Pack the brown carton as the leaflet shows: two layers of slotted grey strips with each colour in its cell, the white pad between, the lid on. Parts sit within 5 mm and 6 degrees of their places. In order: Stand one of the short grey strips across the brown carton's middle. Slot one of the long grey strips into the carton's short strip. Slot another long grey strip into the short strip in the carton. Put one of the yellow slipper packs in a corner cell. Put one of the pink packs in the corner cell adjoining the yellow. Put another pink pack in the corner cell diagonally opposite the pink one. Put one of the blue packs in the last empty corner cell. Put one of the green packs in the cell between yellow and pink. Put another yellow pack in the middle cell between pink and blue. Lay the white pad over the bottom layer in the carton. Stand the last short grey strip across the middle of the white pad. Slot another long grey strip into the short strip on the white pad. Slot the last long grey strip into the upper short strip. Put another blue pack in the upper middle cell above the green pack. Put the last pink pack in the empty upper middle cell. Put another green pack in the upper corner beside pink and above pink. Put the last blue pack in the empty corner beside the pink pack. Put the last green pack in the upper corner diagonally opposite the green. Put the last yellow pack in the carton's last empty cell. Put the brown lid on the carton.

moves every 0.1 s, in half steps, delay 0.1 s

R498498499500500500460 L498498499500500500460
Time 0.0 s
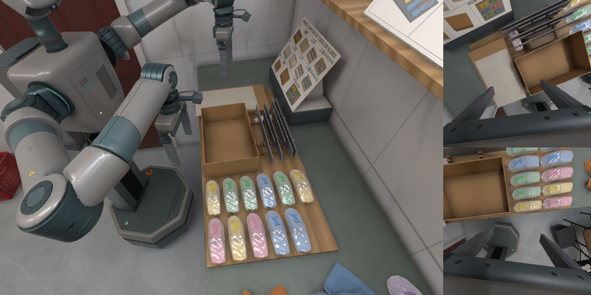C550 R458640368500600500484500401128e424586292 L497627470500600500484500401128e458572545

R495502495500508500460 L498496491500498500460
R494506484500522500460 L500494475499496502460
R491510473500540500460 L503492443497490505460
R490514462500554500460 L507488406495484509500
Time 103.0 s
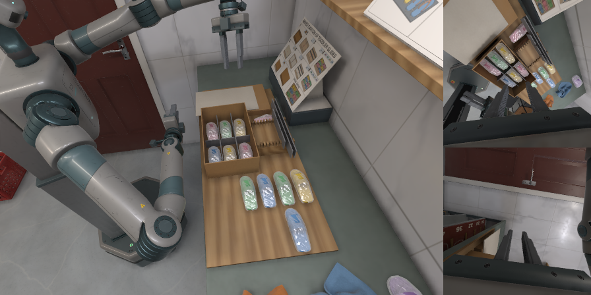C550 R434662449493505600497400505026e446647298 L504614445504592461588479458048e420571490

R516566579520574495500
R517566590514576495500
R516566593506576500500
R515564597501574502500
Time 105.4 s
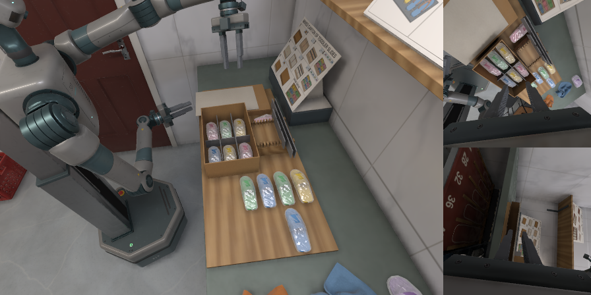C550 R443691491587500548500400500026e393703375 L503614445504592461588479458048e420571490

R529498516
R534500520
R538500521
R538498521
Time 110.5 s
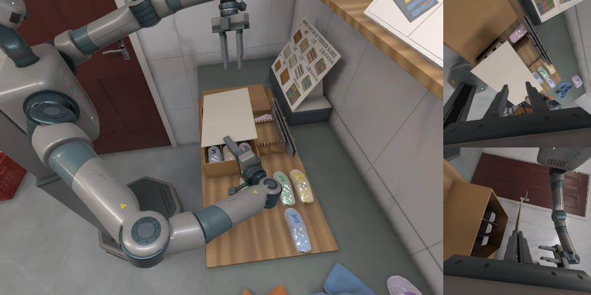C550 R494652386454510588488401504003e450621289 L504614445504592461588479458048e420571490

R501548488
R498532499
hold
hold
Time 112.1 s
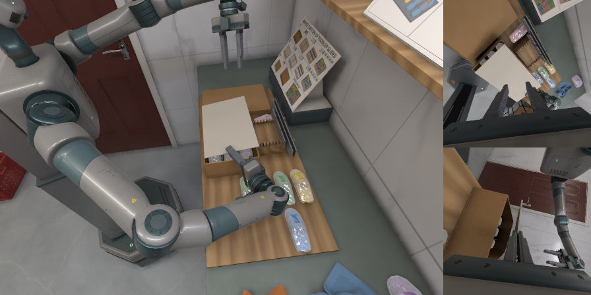C550 R495660383450511586486401505003e454624294 L504614445504592461588479458048e420571490

R494508507493498486500
R492508506490500491500
R490506506489500495500
R492504506488500497500
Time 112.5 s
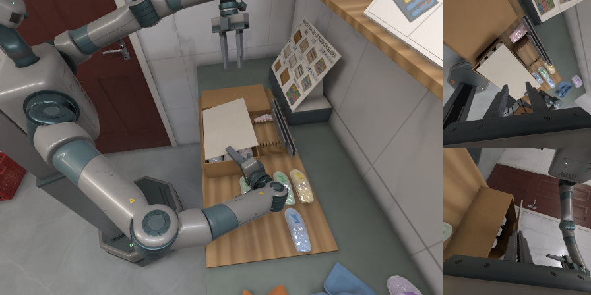C550 R495662384450520584477403510003e453622293 L504614445504592461588479458048e420571490

R492504508490500499500
R493508511491502504500
R495510511494502509500
R497512510492504512500
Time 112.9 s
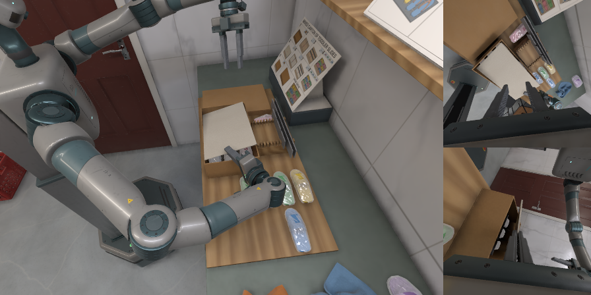C550 R494664385451526583478404516003e454622293 L504614445504592461588479458048e420571490

R497512510493504517500
R497512510493504519500
R497512510495504519500
R497510510493504517500
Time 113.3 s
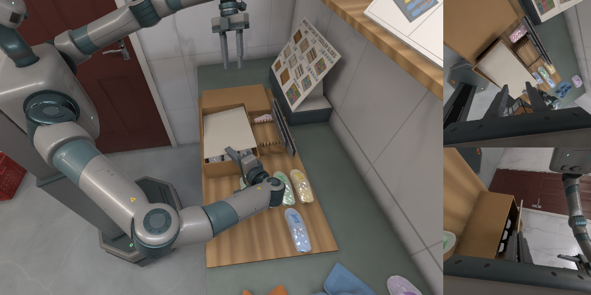C550 R494666387450524583488403521003e455623295 L504614445504592461588479458048e420571490

R498508506494504513500
R497504503
hold
hold
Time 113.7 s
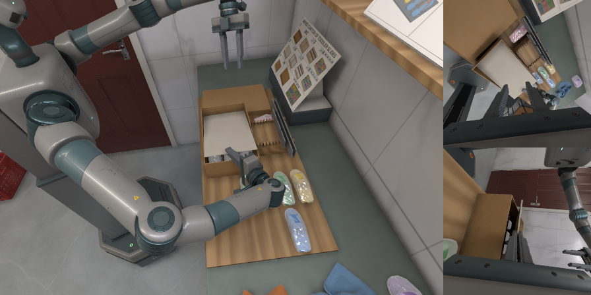C550 R494668388450523583495403523003e455624296 L504614445504592461588479458048e420571490

hold
R498498501500500500518
hold
hold
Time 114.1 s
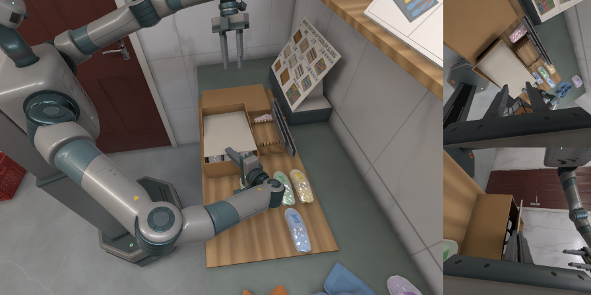C550 R494668388450522584496403523021e455624296 L504614445504592461588479458048e420571490

hold
R496498501498500499500
R496500501488500497500
R498504501478500496500
R498506501468500496500
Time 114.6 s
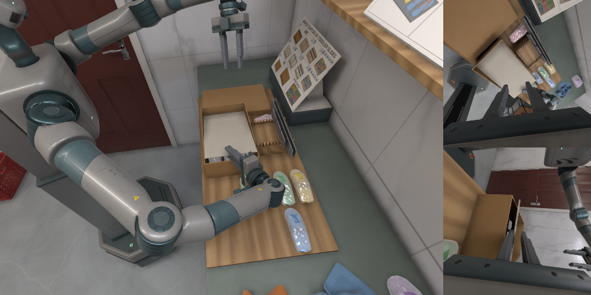C550 R494668388450524583496403525021e455624296 L504614445504592461588479458048e420571490

R498508501462500494500
R498508501458500493500
R498508499458500495500
R498504493462500496500
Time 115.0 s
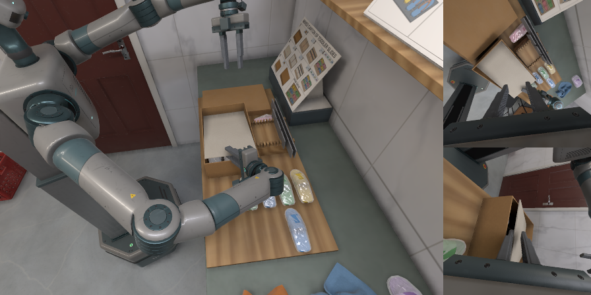C550 R494670388451545575493412548021e456617295 L504614445504592461588479458048e420571490

R499498487468500497500
R500488477478500498500
R500476469486500498500
R500464463492500498500e495474488
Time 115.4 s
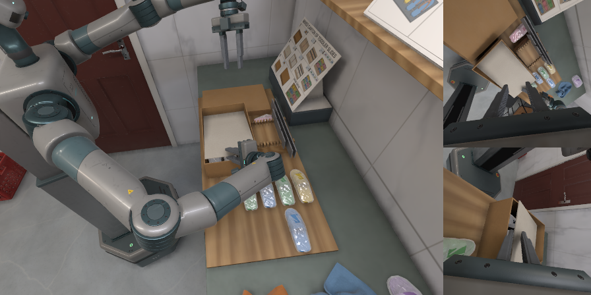C550 R494670385451558565492423563021e457613295 L504614445503592461588479458048e420571490

R501456459492498498500
R500442463489490495500
R499434473484482490500
R498424485480472482500
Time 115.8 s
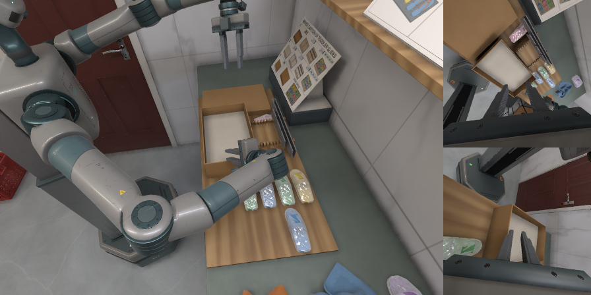C550 R495662378451563560488427567021e456607293 L504614444504592461588479458048e420571491

R495426497477462477500
R490446516475448470500
R484474535474438466500
R484498552477430461500
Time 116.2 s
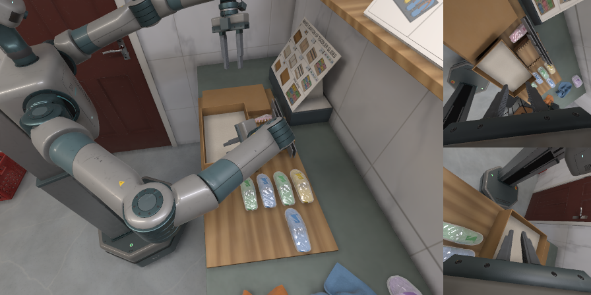C550 R494651378449577539461440570021e462601301 L504614445504592461588479458048e420571491

R484510560480428459500e549476588 Le504504485
R485514562485428457500e542480582
R487516565489430456500e534478573
R488516567495430455500e528484566
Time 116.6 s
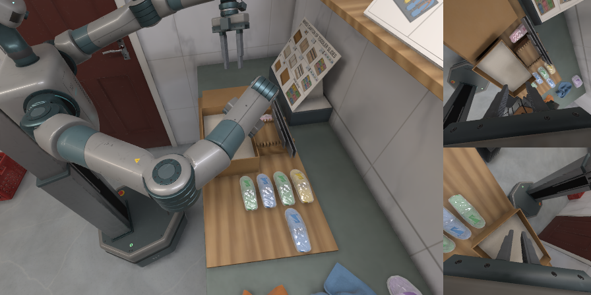C550 R492653388461592508422462550021e470597315 L504614445503592461588479458048e420571490

R491514572502430455500e524490558
R491514572506430456500
R493510573509434459500
R493510558509448467500
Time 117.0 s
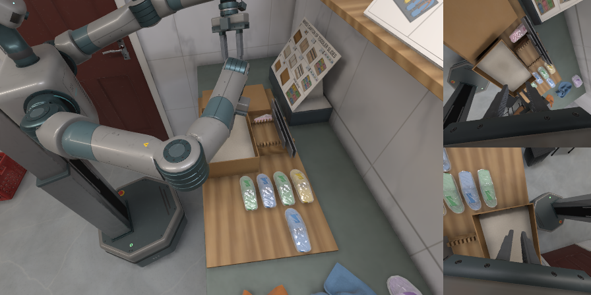C550 R491656401487599497401487511021e473595323 L504614445503592461588479458048e420570490

R493506542508464477500
R494502523507480489500
hold
hold
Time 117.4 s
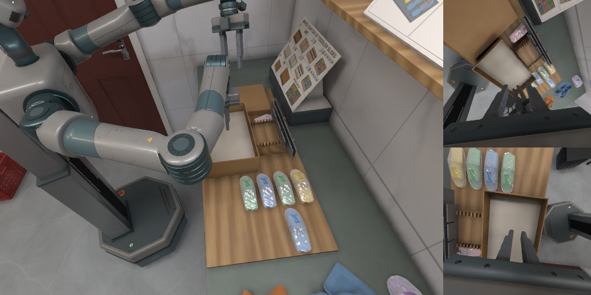C550 R490658408500600500401500489021e474596325 L504614445503592461588479458048e420570490

R498498501500500500500
hold
B500500501
B503499511
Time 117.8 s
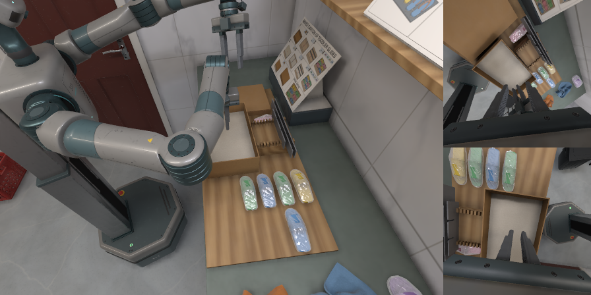C550 R491658408500600500401500489021e474596325 L504614445504592461588479458048e420570491

B507497528
B510496544
B512495551
B511495548
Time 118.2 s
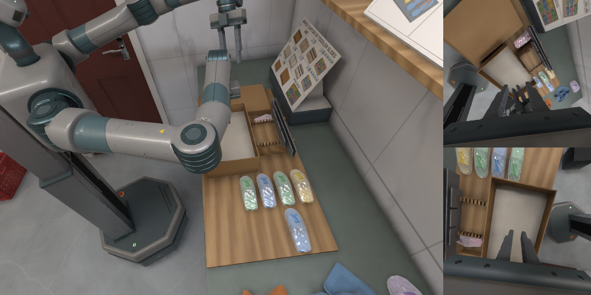C550 R493658423500600500402500479021e486596342 L502614461507592462592479467048e414571500

B508497534
B503499515
hold
hold
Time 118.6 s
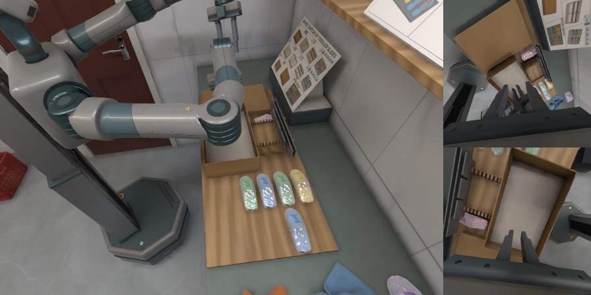C550 R494658437500600499404500472021e492596352 L501614476510592462594479474048e410570506

hold
hold
hold
hold
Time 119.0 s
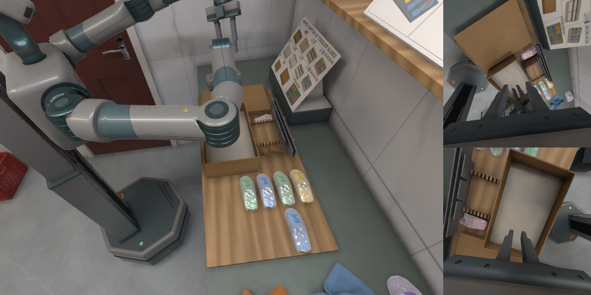C550 R494658436500600500404500472021e492596352 L500614475510592462594479474048e410571505

hold
R499498498501500498491
R513500497501502496500
R536506495502504492500
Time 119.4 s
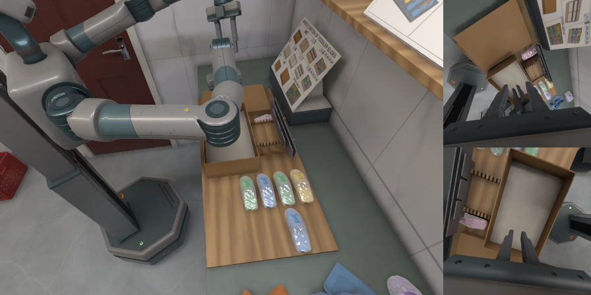C550 R494658436500600500404500472012e492596351 L500614475510592462594479474048e410570505

R573514489504508486500
R609520480506510479500
R635524474507512473500
R650526472506514469500
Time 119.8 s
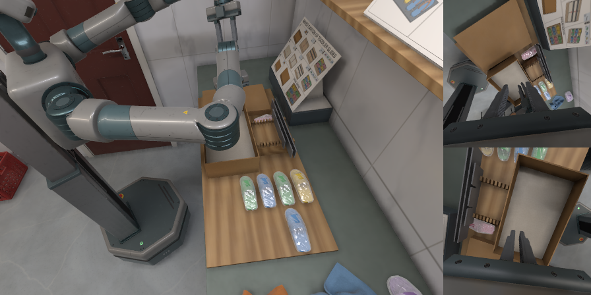C550 R508661434509600502403509476012e491598347 L500614475510592462594479474048e410570505

R655526471506516469500
R650524472506514469500
R635520474506512471500
R614518477503510474500e501510504
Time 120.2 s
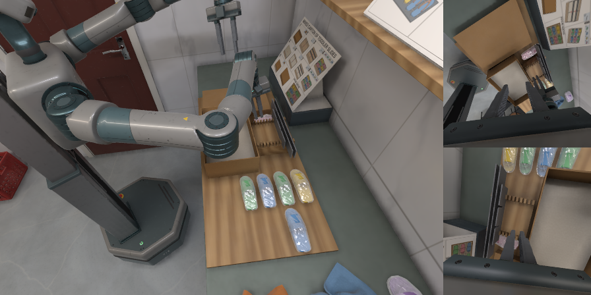C550 R535666429526596504405526486012e490601345 L500614475510592462594479474048e410570506

R581512484501508480500
R552504491502506486500
R526500497
hold
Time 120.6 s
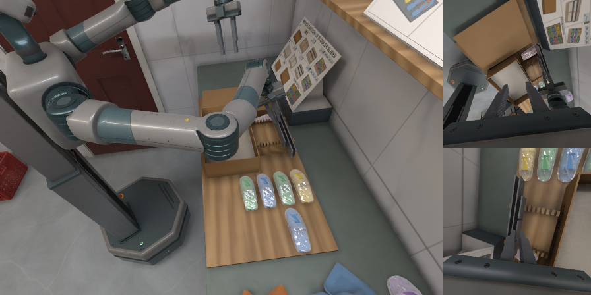C550 R549668426536593504407536490012e490602345 L500614475510592462594479474048e410570506

hold
hold
hold
R496504501
R498512501
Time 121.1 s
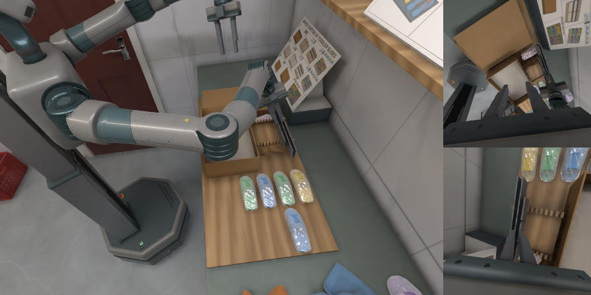C550 R550668426537593504408537491012e490602345 L500614475510592462594479474048e410570506

R498520501
R498524501
R496522501
R496516501
